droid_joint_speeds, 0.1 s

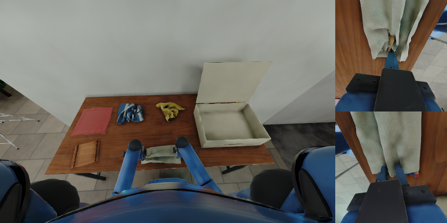R joints -25 -11 108 0 -96 -65, 336 -94 16, 0 0 -100, 100 0 0, 27. L joints -11 -16 112 0 -96 -79, 329 170 17, 0 0 -100, -100 -1 0, 0. Torso joints 740. Base. Camera 104 -3 858, 60 -2 -80, -4 -100 0

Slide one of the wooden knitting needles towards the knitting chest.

[0.00, 0.00, 0.00, 0.00, 0.00, 0.00, 0.71, -0.07, 0.01, -0.02, 0.00, 0.02, 0.07, 1.00, 0.000, 0.000, 0.000, 0.00]
